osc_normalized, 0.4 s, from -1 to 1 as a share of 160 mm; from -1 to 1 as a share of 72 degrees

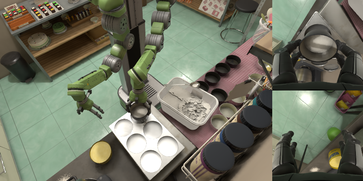R 217 -577 97, 0 0 -100, 81 59 0, 126, tips 18 -74 147, 18 74 147, -18 74 147, -18 -74 147. L 445 -361 184, 12 -16 -98, 77 64 -1, 88, tips 19 54 147, 18 -50 147, -18 -52 147, -18 56 146. Base. Camera 836 -611 1032, -49 31 -82, 63 77 -8

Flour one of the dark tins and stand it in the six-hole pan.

[0.000, 0.000, 0.000, 0.000, 0.000, 0.000, -1.00, 0.000, 0.000, 0.000, 0.000, 0.000, 0.000, 0.000, 0.000, 0.000, 0.000, 0.000, 0.000, -0.002, -0.007, -0.019, 0.000, 0.000, 0.000, -0.16, 0.000, 0.000, 0.000, 0.000, 0.000, 0.000, 0.000, 0.000, 0.000, 0.000, 0.000, 0.000, 0.000, 0.000, 0.000]
